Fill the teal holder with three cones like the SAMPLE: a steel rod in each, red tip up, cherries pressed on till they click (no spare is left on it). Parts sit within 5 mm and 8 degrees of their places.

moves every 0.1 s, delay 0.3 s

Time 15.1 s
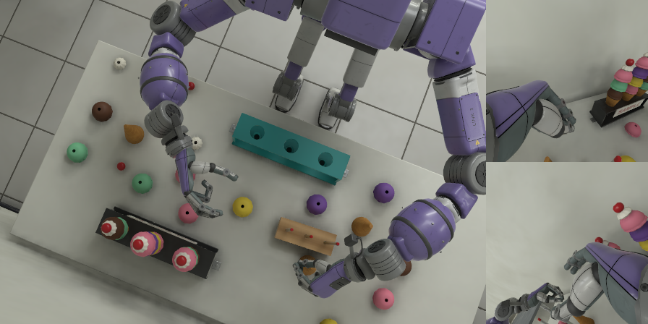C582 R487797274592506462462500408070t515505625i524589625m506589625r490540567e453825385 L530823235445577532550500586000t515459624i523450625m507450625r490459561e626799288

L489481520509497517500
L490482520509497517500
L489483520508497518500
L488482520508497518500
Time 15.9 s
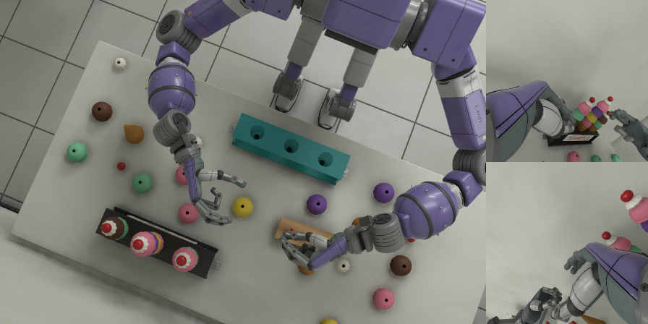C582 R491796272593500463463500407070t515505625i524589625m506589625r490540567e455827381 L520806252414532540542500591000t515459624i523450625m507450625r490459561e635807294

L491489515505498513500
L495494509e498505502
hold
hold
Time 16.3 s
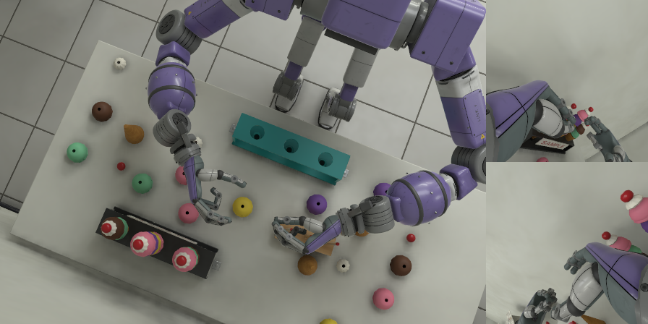C582 R491796272593500463463500407070t515505625i524589625m506589625r490540567e455827381 L516798260408507538538500593000t515459624i523450625m507450625r490459561e635811296

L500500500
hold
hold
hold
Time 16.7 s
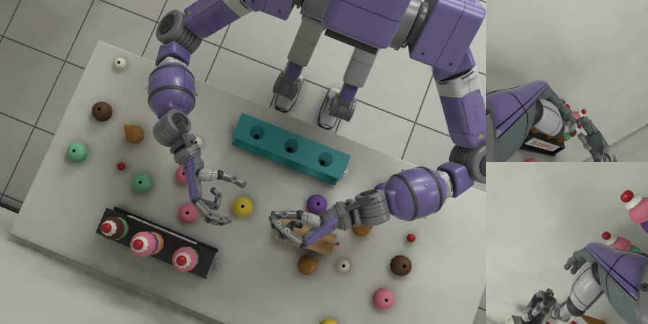C582 R491796272593500463463500407070t515505625i524589625m506589625r490540567e455827381 L514797262407500537537500593000t515459624i523450625m507450625r490459561e635813296

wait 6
L500501495496500496500t501497499i500501500m499500499
L500502491492501492500t500507500i501491501m500491500r500501502
L500502488489501489500t500520501i501481502m501482501r500501504
L501503487487500487500t500525500i501478500m500480500r500501505
L501504486486500485500i499485499m500481500
L502505486486501485500t500510499i499488498m499488499
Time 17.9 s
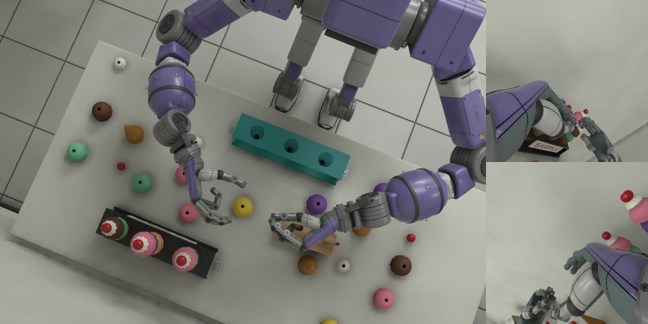C582 R491796272593500463463500407070t515505625i524589625m506589625r490540567e455827381 L514797261408507538538503593000t515459624i524448626m506448625r490459561e635810295

L502506486487502486500m500493500
L503507487487502486500i500495500
L504507488487503486500
L505508488488503487500
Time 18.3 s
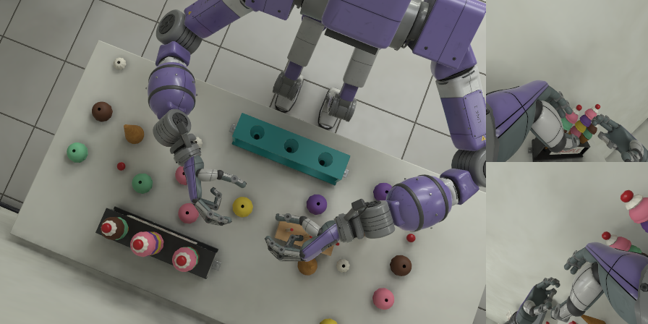C582 R491796272593500463463500407070t515505625i524589625m506589625r490540567e455827381 L515800255412532535540513591043t515483624i524426625m506424625r490460566e633804292

L505509489489504487500
L506510489488504487500
L507511490488505487500
L508511490489506487500e496490496
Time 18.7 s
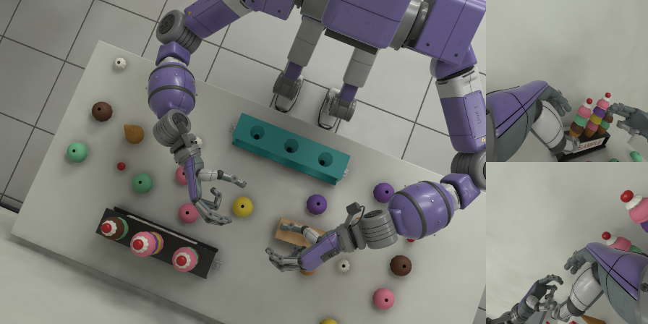C582 R491796272593500463463500407070t515505625i524589625m506589625r490540567e455827381 L517804249422554530547521585048t515485624i524421625m506422625r490460566e631800290

L508512491490507487500e496490496
L509513491490507488500
L509514492491507488500
L511514492491508488500
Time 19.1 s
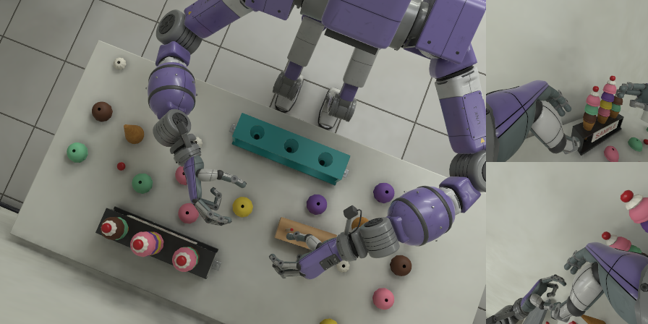C582 R491796272593500463463500407070t515505625i524589625m506589625r490540567e455827381 L520809245435572524558526578049t515485624i523421625m507422625r490460566e629797288

L511514492491509488500
L512516492491510488500
L512517493492510488500
L513518494492511488500
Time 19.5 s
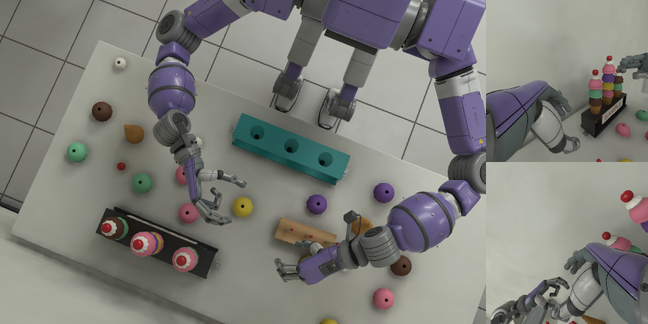C582 R491796272593500463463500407070t515505625i524589625m506589625r490540567e455827381 L524815241451585520570524567049t515485624i523421625m507422625r490460566e627795287

L513519494492512489500
L513520495492513489500
L514521495493513489500
L514521495493514490500
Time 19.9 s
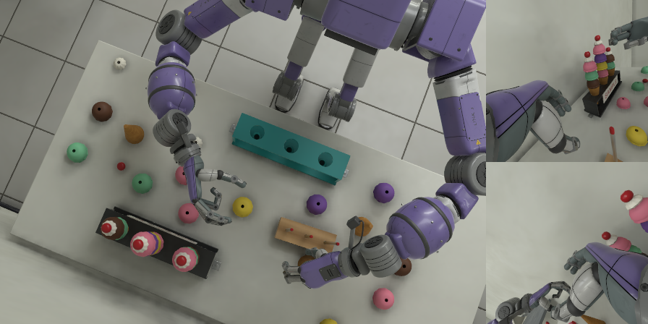C582 R491796272593500463463500407070t515505625i524589625m506589625r490540567e455827381 L530822238469594514583519553049t515485624i523421625m507422625r490460566e624794286

L515522495493514490500
L515523496493514490500
L513520497494513491500
L510516498495511493500
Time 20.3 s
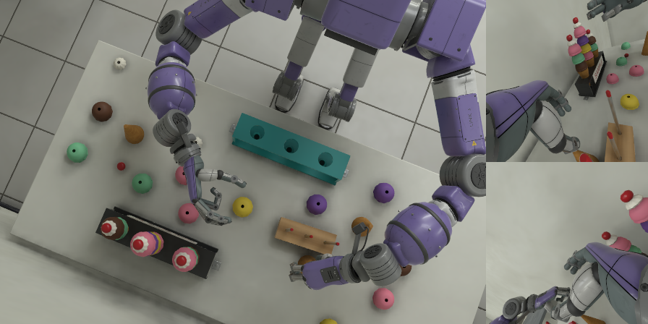C582 R491796272593500463463500407070t515505625i524589625m506589625r490540567e455827381 L537831235486599508593511534049t515485624i523421625m507422625r490460566e622795286

L505508499
L502503499
L500500500500500500500
L500500500
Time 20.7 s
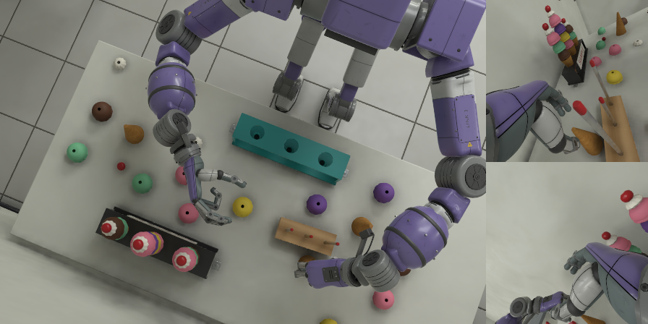C582 R491796272593500463463500407070t515505625i524589625m506589625r490540567e455827381 L542840234499600501599501516049t515485624i523421625m507422625r490460566e620796286

hold
L500502500
L497511499e496501499
L493522498
L491529498
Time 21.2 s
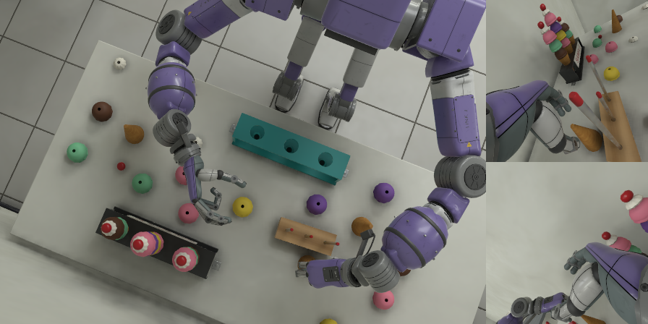C582 R491796272593500463463500407070t515505625i524589625m506589625r490540567e455827381 L543840233499600500599501514049t515485624i523421625m507422625r490460566e619796286

L492530499
L495526499
L498520499
L499519500
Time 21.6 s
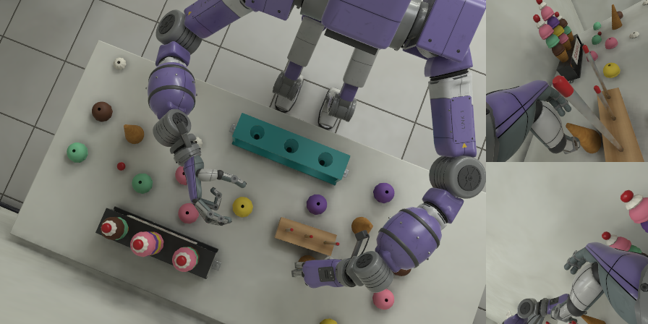C582 R491796272593500463463500407070t515505625i524589625m506589625r490540567e455827381 L541848233500600500599500514049t515485624i523421625m507422625r490460566e617799286

L500517500
L500511500
L500504499
hold
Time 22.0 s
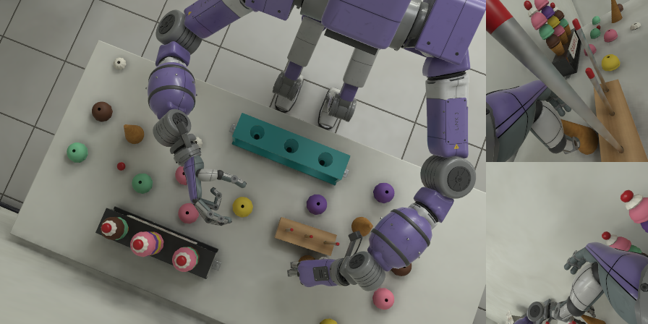C582 R491796272593500463463500407070t515505625i524589625m506589625r490540567e455827381 L539858233499600500599501514049t515485624i523421625m507422625r490460566e614804287

Lt500496500i500503500m500503500
Lt500494500i500505500m500505500
Li500505500m500505500
Lt500496500i500505500m500505500
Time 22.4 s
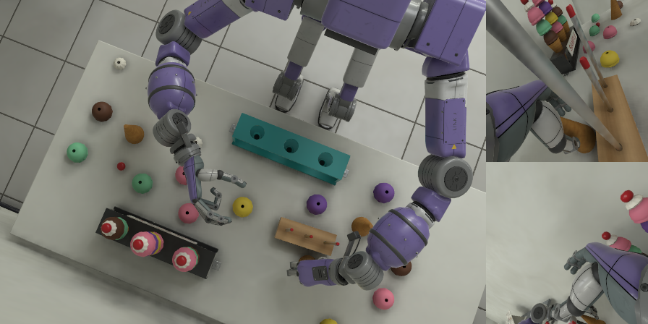C582 R491796272593500463463500407070t515505625i524589625m506589625r490540567e455827381 L539860233499600500599501514048t515485624i523421625m507422625r490460566e613805287

Lt500496500i500505500m500505500
Li500505500m500505500
Lt500496500i500505500m500505500
Lt500496500i500505500m500505500
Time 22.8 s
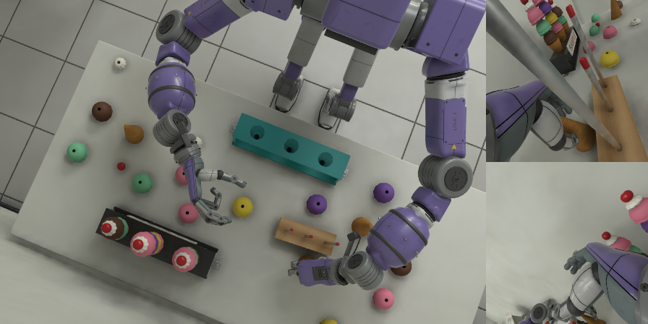C582 R491796272593500463463500407070t515505625i524589625m506589625r490540567e455827381 L539860233499600500599501514036t515479624i523428625m506428625r490460566e613805287

Lt500496500i500505500m500505500
Lt500501500i500505500m500501500
Li500505500m500500499
Li500505500
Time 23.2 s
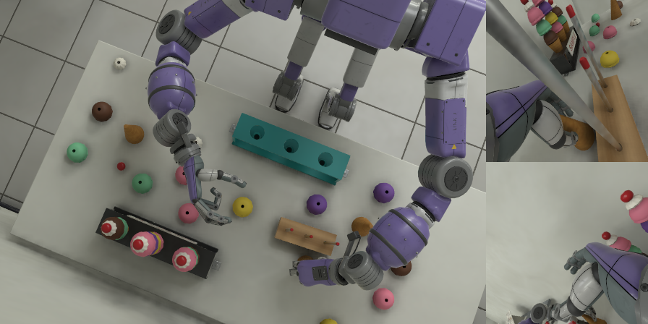C582 R491796272593500463463500407070t515505625i524589625m506589625r490540567e455827381 L539860233499600500599501514027t515476624i523434625m506433626r490460566e613805287

Li500506500
Lt500494499i500501499m500503499
Lt501490498i499501498m500504499r500500497
Li499500499
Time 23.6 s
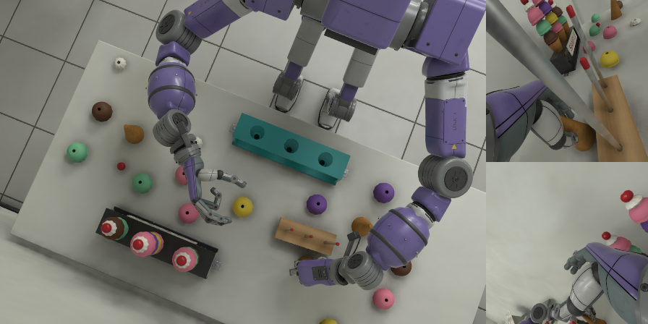C582 R491796272593500463463500407070t515505625i524589625m506589625r490540567e455827381 L539860233499600500599501514026t515478624i524439626m507434625r490460566e613805287

L500498500i499503499r500500497
R502499498 L500485500t501491498i500504499m500505499r500500497
R504497496 L499470500501499500500r500500497
L494463498505497501500t500490498i499505499m499506498r500500497e496480494
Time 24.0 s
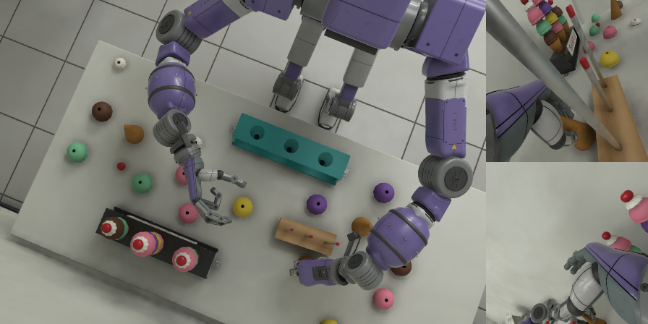C582 R491796272593500463463500407070t515505625i524589625m506589625r490540567e455827381 L539860233499600500599501514024t515475624i523438625m507434625r490460563e613805287

L489465497510494502500t500491498i499504499r500500497
L484471496514491503500
L482478496515490503500m500505498r500499498
L482482496516489504500
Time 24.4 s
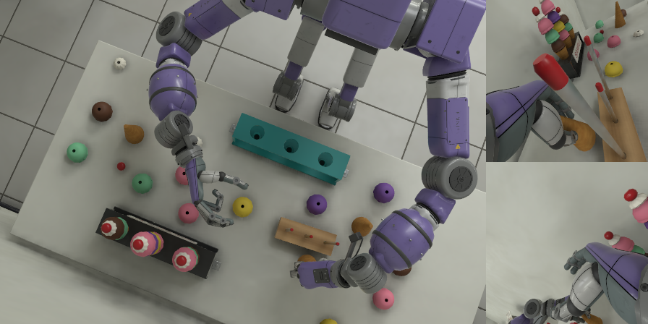C582 R492796271593500463463500407070t515505625i524589625m506589625r490540567e455826380 L538849232498600504599501517023t515475624i524439625m506435625r490460560e613800286

L483482497515489505500
L484483498515489506500r500499499
L484482499514489506500
L485482501514489507500
